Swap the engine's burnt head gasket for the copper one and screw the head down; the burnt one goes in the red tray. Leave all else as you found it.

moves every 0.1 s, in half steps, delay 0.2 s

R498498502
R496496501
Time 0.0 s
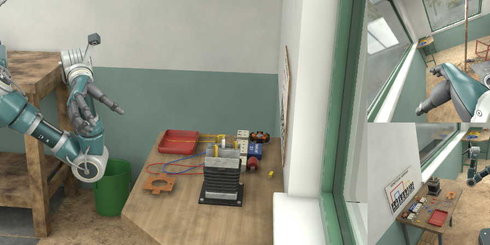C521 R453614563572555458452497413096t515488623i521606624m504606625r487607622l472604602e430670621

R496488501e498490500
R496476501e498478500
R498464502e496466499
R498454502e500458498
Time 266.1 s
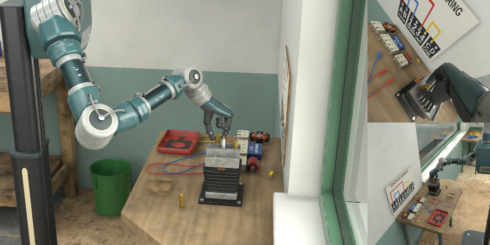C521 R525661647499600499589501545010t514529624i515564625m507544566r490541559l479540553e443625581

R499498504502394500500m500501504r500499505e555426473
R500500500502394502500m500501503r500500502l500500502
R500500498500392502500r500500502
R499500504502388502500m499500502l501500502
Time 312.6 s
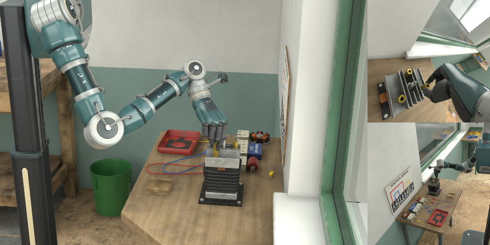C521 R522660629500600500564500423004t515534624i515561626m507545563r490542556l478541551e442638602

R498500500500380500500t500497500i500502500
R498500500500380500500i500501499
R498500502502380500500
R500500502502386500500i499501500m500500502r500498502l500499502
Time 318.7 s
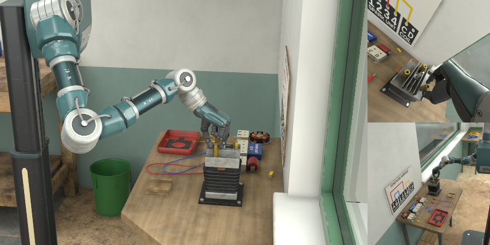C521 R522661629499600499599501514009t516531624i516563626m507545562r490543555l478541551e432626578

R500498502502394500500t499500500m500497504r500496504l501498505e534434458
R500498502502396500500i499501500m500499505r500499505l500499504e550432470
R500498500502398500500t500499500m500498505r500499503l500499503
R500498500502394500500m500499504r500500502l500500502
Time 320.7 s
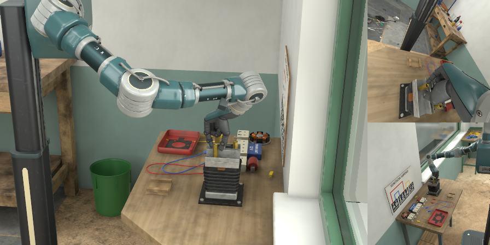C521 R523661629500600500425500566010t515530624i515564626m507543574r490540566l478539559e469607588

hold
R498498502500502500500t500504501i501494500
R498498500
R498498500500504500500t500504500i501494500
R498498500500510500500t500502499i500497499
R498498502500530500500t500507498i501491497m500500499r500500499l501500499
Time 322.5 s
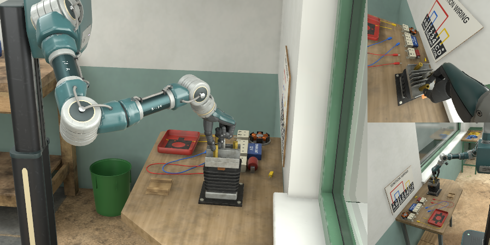C521 R522661629499600500588501547002t514534624i516558625m507544565r490540557l479541552e431626576

R497498505498628500500
R497498505498628500500
R497498505498628500500r500502499
R497496507498600500500
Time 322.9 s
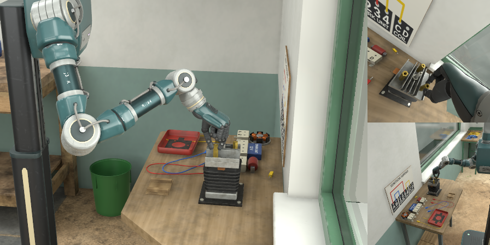C521 R522661629500600501592501461002t514535624i516558626m507545563r490541556l478542551e434640598

R497496507496552501500
hold
Rt505516495
R499498506500500502500
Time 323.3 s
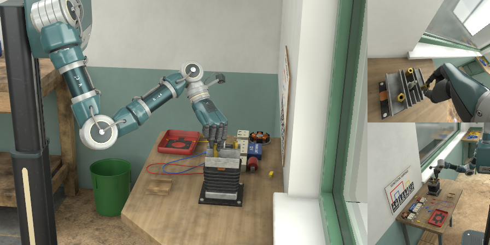C521 R522661629501600500557500418002t514535624i516558626m507545563r490543556l478542551e439643611

R499498506
hold
R499498506500496500500t503508497i501492497
R497498507500488500500t500499500i500499500
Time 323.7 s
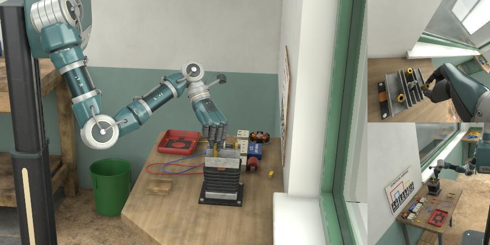C521 R522661629500600500557500418002t514535624i516558626m507545563r490543556l478542551e439643612

R499498506500460500500i500501500e483492456
R501498504500418500500t500498500i500501500
R498498500498388500500t500498500i500501499
R496498499500378500500t500497500i500502500
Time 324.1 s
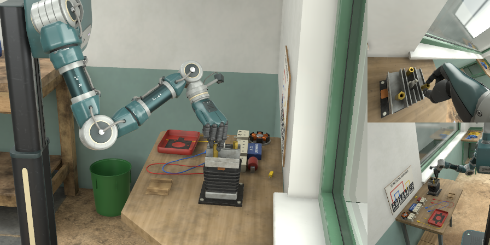C521 R522661630500600500572500430005t514534624i516561626m507545563r490543556l478542551e436641603

R498498500500376500500t500497500i500503500
R500500502500376500500i500502500
R501500504502378500500t500499500m500500502r500499502l500499501
R500498502502386500500m500500506r500498506l500500503
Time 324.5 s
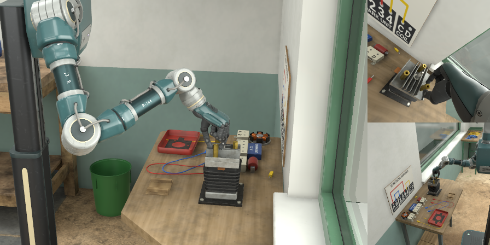C521 R522661629499600499598501519010t514530624i516564626m507545563r490543556l478542551e431630581

R500496502502390500500i499500500r500499505l500499504e545430453
R500498502502390500500m499500503r500499503l501498506e562430468
R500498500502388500500t501500501m499498504r500500502
R500498500502382500500m500498504r500500502
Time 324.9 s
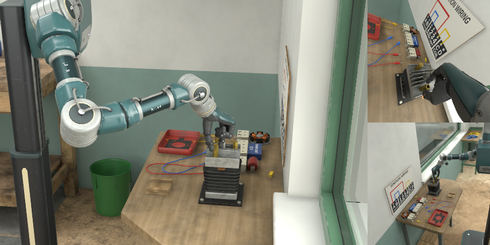C521 R522661629499600499555501583010t514529624i515564626m507545569r490541561l478540556e439616571

R497500505502378500500t501500500m500499504r500500502l500500502
R499498504500376500500r500500502
R497498505500380502500m500501502r500500502
R497496505500400502500r500500502
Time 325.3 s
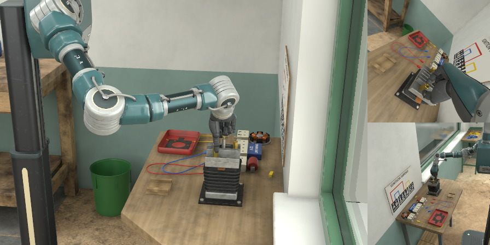C521 R523661629501600500485500599009t515530624i515564626m506543573r490541563l479539559e456612579

R496498503498426502500
R496498499498460500500r500499501
hold
R496500499498498500500
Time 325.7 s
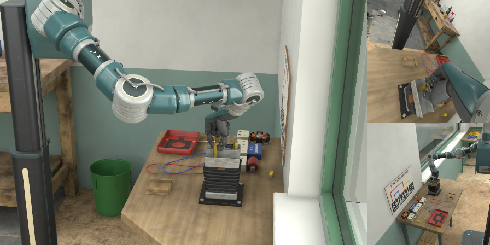C521 R523661629500600500428500569010t515529624i515564626m507544574r490541566l478539559e467609588

hold
Rt500502500i500496500
R498498502500502500500t500504500i501494500
R498498502500504500500t500504500i501494500
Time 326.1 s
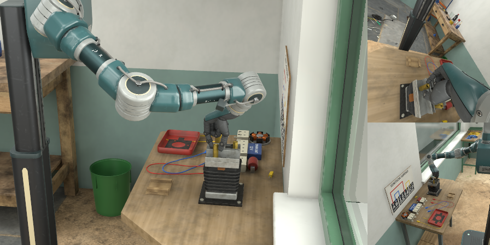C521 R522661629500600500427500569009t515530624i515563626m507544574r490540566l479539559e467609588

R496500501500506500500t500504500i500498499
R498500500500510500500t499500500i500497499
R498500500500530500500t500506498i501491497m500500499r500500499l500500499
R498498500500554500500t501512496i502484495m500500497r500500497l500500497
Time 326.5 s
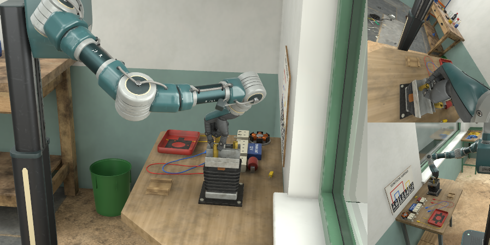C521 R522661629500600500429500571004t515533624i516560626m507544574r490540566l479539559e467609588

R498498500500586498500t502515494i503481493l501500497e441512448
R500498500498610498500t502515495m500500497r500500497
R500498500500624500500m500500497r500500497l501501498
R498498500500626500500m500500497l500500498
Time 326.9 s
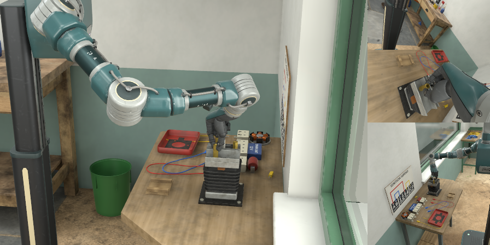C521 R522661629500600499468500595002t515535624i516558625m507544572r490540563l479540557e456612578

R498498500502622498500m500500497r500500497l500500498e413518459
R498496502502616498500m500500497l500500498e417552497
R496496503500614498500m500500497r500501497l500501498e428576529
R496498503500614498500
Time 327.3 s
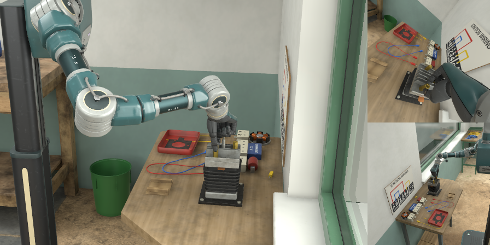C521 R523661629499600500551501586002t514535624i516558625m507544568r490540560l479540554e438617571

R496498503500616498500t503515495m500500497l500501498e464566556
R496496503500620500500r499501499
R496496503500626500500
R496498503498628500500m500501498r500501499l500501499
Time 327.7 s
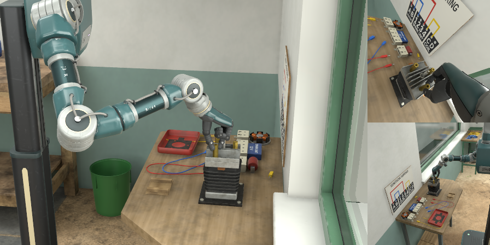C521 R522661629499600501597501523002t514534624i516558625m507544565r490541557l478541552e430632583

R495498505498628500500
R495498505498628500500
R495496507498600500500r499502499
R495496507498552500500
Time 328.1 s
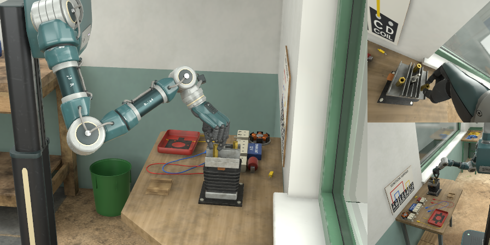C521 R522661629500600501579501439002t515534624i516558625m507545562r490542556l478542551e436643607

R497496505498516500500
hold
hold
R497496507500492500500t501508498i501491497
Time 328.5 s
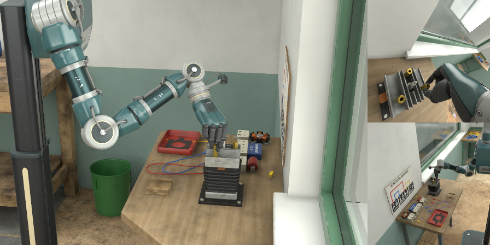C521 R522661629500600500554500416002t515534624i516558625m507545562r490543556l478542551e439644614

R499496506500478500500t499500500i500499500
R499496504500440500500t500499500i500501500e476490439
R501498504500404500500t500498500i500501500
R498498500500384500500t500498500i500501499
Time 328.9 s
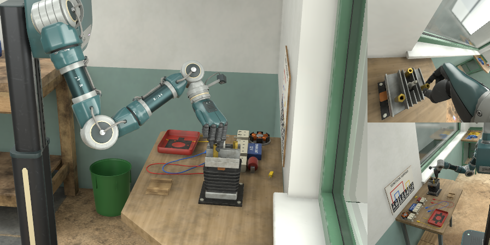C521 R522661629500600500563500422004t514534624i515560626m507545562r490543556l478542551e437643609

R498498502500378500500t500497500i500501499
R500498502500378500500t500497499i500502499e480434382
R500500502502380500500t500499500
R500498502502384500500i499502500m500499504r500498504l500498503
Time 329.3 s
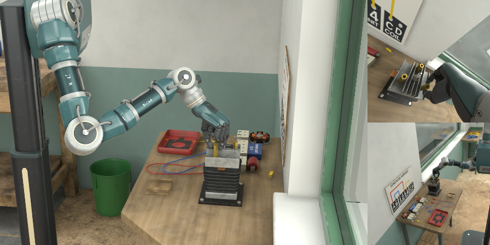C521 R522661629499600499600501492008t514531624i515562625m507545562r490543556l478542551e430634586

R500498502502388500500r500499503l500499503
R501496504502390500500i500501500m500499508r500498507l501498506e544438459
R500498502504390499500t500499500m500500504r500500504l501499504e561436472
R500498500502388500500r500500504l500500503
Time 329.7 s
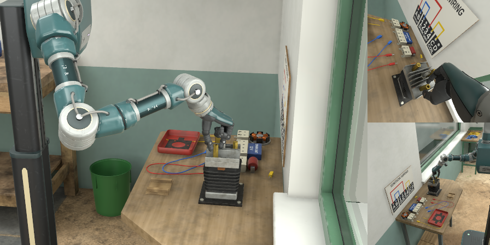C521 R522661629499600499575502566009t514530624i515564625m507544566r490542559l478541553e436620573

R500498500502384500500m499500502r500500502l500500502
R497498505502380500500r500500502
R497496505502378500500
R496496503500392502500m500500502r500499501l501500501
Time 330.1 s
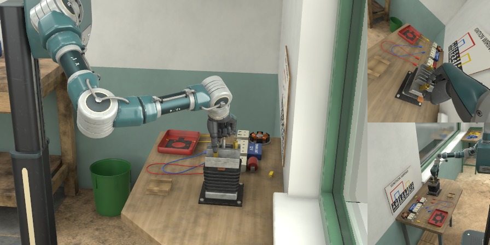C521 R523662629500600499505501600010t514529624i515565625m506544570r490541564l478540558e452614577

R498496502498416502500m500500502
R496498503498448500500m500500502r500499501
Rm500500502l500499501
R496498501500494500500
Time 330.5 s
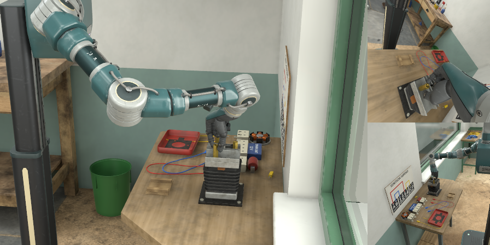C521 R523661629500600500440500580010t514529624i515565625m506543572r490541565l479540559e465610586

R498498500
hold
Ri500501500
R498500502498502500500t501504500i500496500
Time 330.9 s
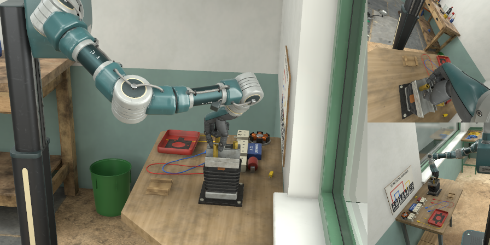C521 R522661629500600500436500576010t514529624i515565625m506543574r490540566l478539560e465610587

R498500502498504500500i500496500
R498498502500504500500
R498498502500504500500t500503500i500496500
R498498502500504500500t500503500i500496500
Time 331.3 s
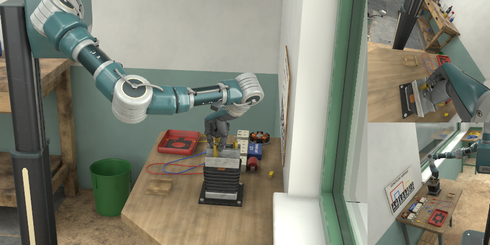C521 R523661629500600499437500578005t515532624i516562625m506543574r490540566l478539560e465610587

R498500502500506500500t500499500i500499500
R498500502500522500500t500505498i501494498m500500499r500500499l501500499
R498500500500544500500t501512496i502488495m500500497r500500497l501500497
R498498500500574498500t502516494i503485494e449512455
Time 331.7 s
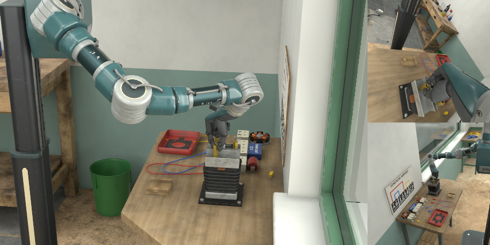C521 R523661629500600500440500580004t515533624i516560626m506543574r490540566l478539560e464611586

R498498500500602498500t502515495m500500497r500500497l501501497
R498498500500616500500m500500497r500500497l501501497
R496496501500618500500m500500497
R496496503500616500500m500500497r500500497l500500498e418518466
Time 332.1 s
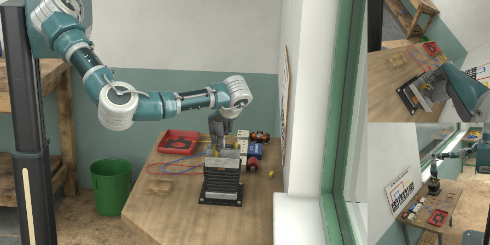C521 R523662629500600499494501600001t515535623i517559625m506544570r490540562l479539556e450614575

R497496505502614498500t504515495m500500497l500500498e420556504
R497496505500614498500m500500497r500501497l500500498e427580538
R497496505500616498500
R497496505500618498500m500500497r500501498l500501499e465566562
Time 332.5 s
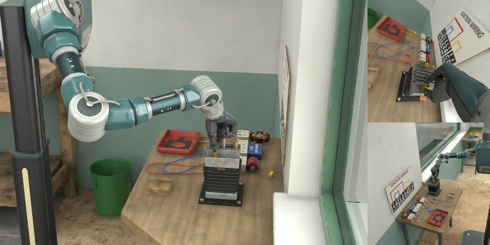C521 R523662628499600500568501573001t514535623i517559625m506544567r490540559l479540553e434623575

R497496505500620498500
R497496505500624500500
R497496505500626500500t505515495i501486495m500501499r500501499l500501499
R497496507498628500500
